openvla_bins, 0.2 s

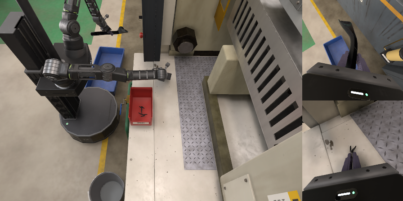R 109 -196 1471, 17 -10 98, 96 24 -14, 5. L -390 -653 1803, 20 12 97, 69 68 -23, 32. Camera 1937, 1 -53 -85

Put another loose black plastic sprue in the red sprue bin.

128 125 113 128 128 128 0 128 128 128 128 128 128 0
